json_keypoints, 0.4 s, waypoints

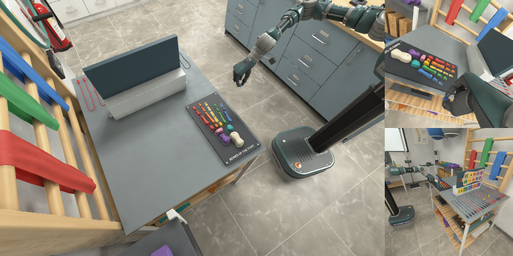R 606 -268 928, 1 15 -99, 100 5 2, 1, tips 15 34 125, 16 57 126, 7 44 71, -10 41 62, -21 39 57. Base. Camera 1022 330 1692, -11 -47 -88, -96 27 -2
{"arm": {"points": [604.5, -286.0, 1046.2, 595.6, -268.5, 927.3, 616.9, -267.5, 927.8], "thumb": [14.9, 34.4, 124.9], "index": [15.8, 57.3, 126.2], "middle": [6.6, 44.1, 70.8], "ring": [-9.9, 40.9, 62.3], "little": [-21.0, 39.4, 56.6]}, "base": [0.0, 0.0, 0.000]}

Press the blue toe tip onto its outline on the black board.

{"arm": {"points": [673.3, -277.3, 994.1, 667.2, -250.5, 876.8, 687.2, -249.7, 877.7], "thumb": [15.8, 39.2, 123.7], "index": [16.9, 52.6, 124.5], "middle": [6.5, 44.0, 71.5], "ring": [-10.0, 41.1, 62.0], "little": [-20.6, 39.4, 56.6]}, "base": [0.2, 0.0, 0.000]}
